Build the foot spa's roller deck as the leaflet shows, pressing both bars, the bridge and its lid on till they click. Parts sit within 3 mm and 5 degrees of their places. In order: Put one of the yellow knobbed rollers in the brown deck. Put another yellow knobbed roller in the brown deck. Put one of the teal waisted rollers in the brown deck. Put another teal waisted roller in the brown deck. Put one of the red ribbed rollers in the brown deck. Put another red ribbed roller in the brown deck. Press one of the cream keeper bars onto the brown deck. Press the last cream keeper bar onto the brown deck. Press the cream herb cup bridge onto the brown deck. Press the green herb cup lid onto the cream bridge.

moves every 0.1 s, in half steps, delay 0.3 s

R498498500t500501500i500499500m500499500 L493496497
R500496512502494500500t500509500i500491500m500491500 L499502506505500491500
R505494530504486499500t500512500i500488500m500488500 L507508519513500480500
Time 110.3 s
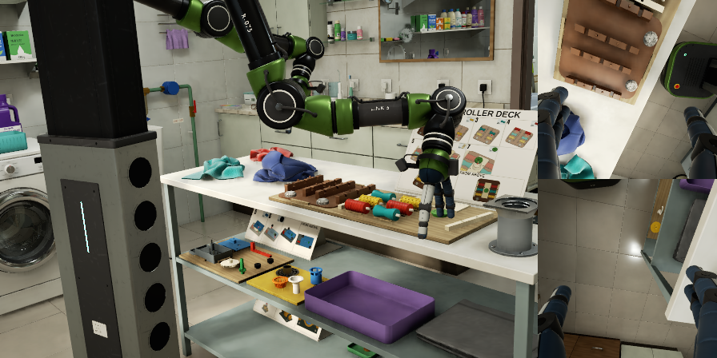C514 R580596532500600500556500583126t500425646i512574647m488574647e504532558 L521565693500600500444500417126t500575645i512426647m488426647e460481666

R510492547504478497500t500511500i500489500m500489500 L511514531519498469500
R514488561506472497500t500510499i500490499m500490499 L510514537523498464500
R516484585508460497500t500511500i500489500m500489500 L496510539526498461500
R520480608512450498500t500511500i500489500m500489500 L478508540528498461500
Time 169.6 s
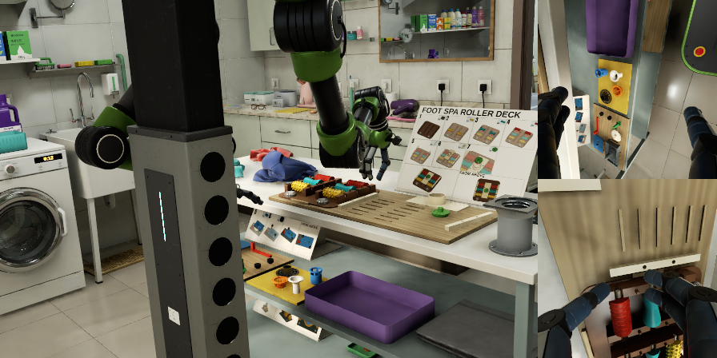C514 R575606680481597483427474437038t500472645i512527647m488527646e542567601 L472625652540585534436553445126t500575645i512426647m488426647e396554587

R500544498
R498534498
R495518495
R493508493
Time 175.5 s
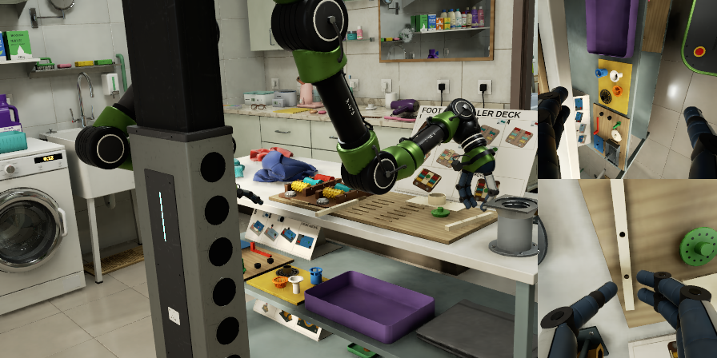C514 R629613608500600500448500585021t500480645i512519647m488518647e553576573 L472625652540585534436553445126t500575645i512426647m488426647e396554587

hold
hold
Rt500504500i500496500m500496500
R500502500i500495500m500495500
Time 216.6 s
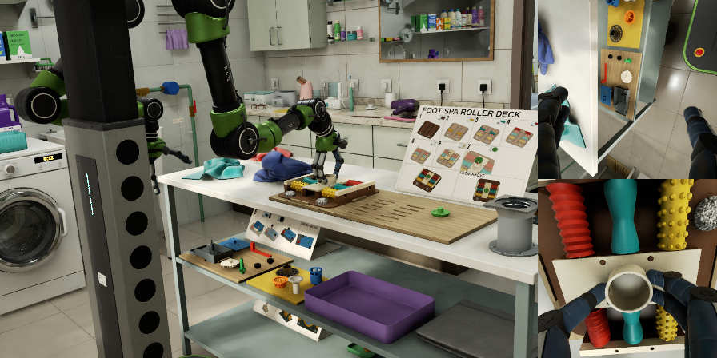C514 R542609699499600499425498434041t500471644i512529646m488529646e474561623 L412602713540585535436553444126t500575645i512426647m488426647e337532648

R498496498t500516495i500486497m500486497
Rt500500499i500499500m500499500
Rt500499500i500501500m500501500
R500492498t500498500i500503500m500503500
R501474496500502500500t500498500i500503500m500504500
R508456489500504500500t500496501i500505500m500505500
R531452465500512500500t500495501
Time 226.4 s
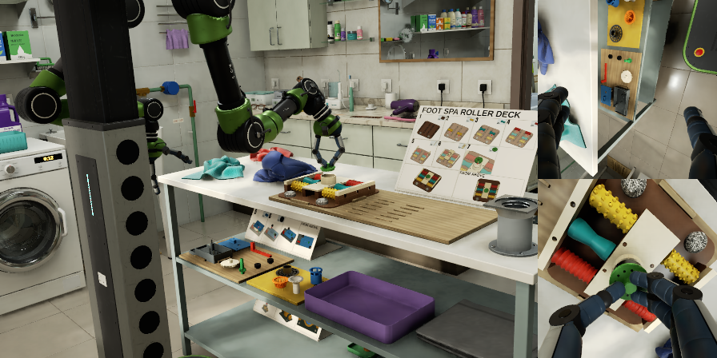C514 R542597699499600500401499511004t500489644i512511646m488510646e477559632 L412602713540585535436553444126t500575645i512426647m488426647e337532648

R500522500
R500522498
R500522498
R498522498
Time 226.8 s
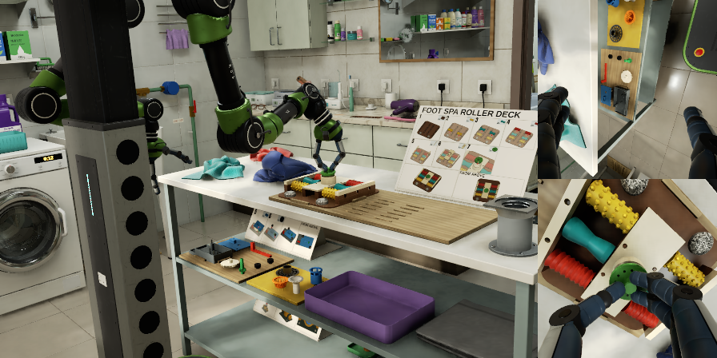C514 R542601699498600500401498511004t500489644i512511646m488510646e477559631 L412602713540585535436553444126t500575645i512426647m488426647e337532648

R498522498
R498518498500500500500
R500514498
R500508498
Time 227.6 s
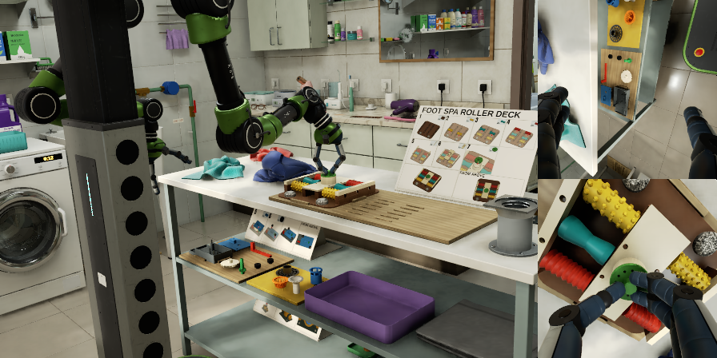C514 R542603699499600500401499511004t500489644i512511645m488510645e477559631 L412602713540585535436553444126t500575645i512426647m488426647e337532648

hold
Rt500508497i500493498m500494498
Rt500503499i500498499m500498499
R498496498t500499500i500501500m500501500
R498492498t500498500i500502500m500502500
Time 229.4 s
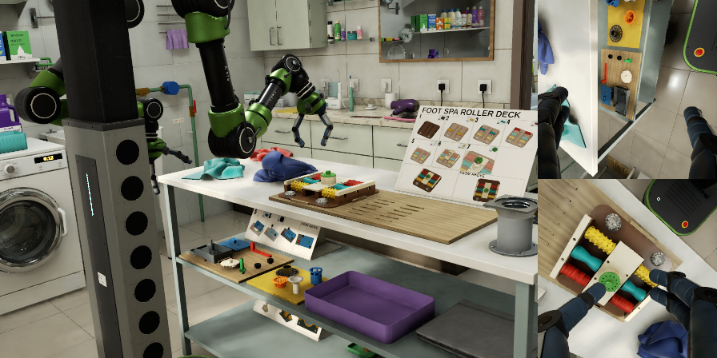C514 R529577688499600501401499511049t500466646i512533646m488533646e472561625 L412602713540585535436553444126t500575645i512426647m488426647e337532648

hold
hold
hold
hold
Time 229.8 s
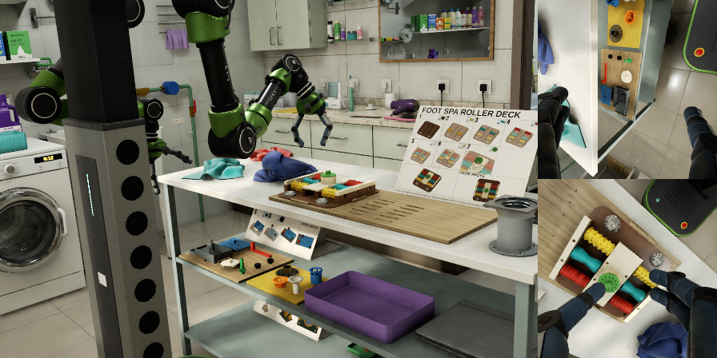C514 R529577688498600500401498511049t500466645i512533646m488533646e472561625 L412602713540585535436553444126t500575645i512426647m488426647e337532648

hold
hold
hold
hold
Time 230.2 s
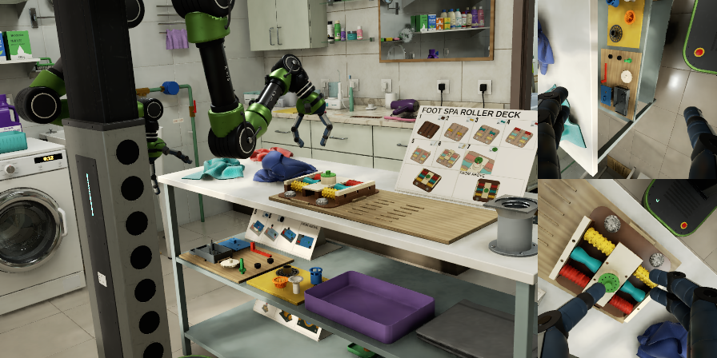C514 R529577688498600500401498511049t500466645i512533646m488533646e472561625 L412602713540585535436553444126t500575645i512426647m488426647e337532648

hold
hold
hold
hold
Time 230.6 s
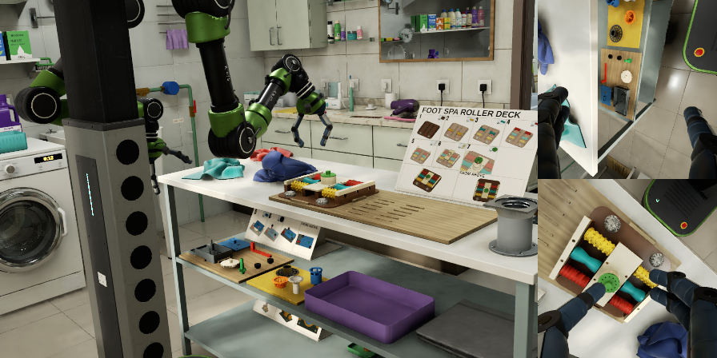C514 R529577688498600500401498511049t500466645i512533646m488533646e472561625 L412602713540585535436553444126t500575645i512426647m488426647e337532648

done
